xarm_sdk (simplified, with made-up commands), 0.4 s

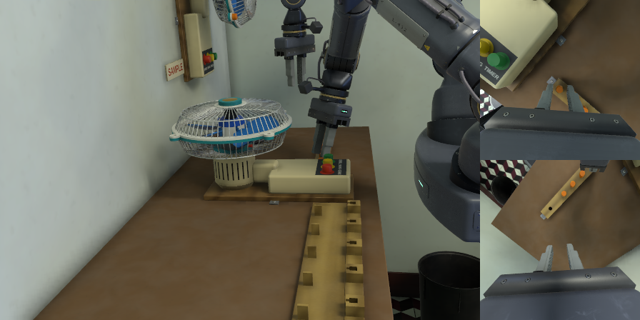R 462 -330 182, 0 0 -100, 63 78 0, 28. L 386 -127 44, 23 17 -96, 59 -81 0, 28. Base. Camera 311 1009 407, 23 -92 -31, -97 -21 -8
right.set_servo_cartesian([462.1, -329.7, 181.7, 179.8, 0.1, 141.2])
right.set_gripper_position(213)
left.set_servo_cartesian([385.8, -126.5, 43.8, -179.9, -16.2, 36.0])
left.set_gripper_position(214)
base.move(0.0, 0.0, 0.0)

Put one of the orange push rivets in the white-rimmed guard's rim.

right.set_servo_cartesian([462.1, -329.8, 181.7, 179.8, 0.1, 141.2])
left.set_servo_cartesian([385.3, -125.9, 30.4, -179.9, -16.8, 36.0])
base.move(0.0, 0.2, 0.0)
